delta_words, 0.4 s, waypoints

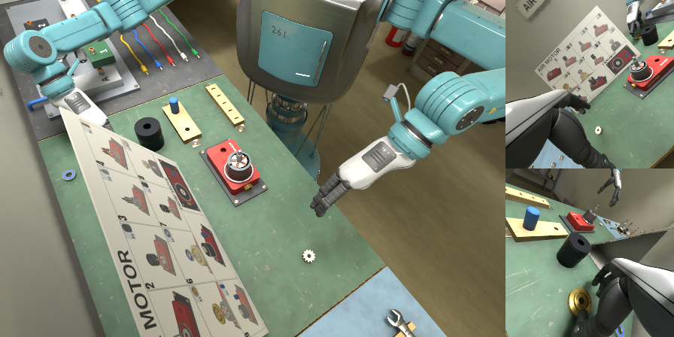R -311 594 448, 0 100 0, 76 0 -65, 31, tips 15 15 108, 16 79 109, 6 43 74. L 203 478 262, 0 100 -1, 85 0 53, 96, tips 15 12 123, 24 -106 124, 6 -106 125. Base. Camera 621, 6 84 54, 100 -8 0

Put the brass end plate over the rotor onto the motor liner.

R down 10 near 2 open 1t500500500i500500500m500500501 Lt500500500i500500500m500499500 B500500500
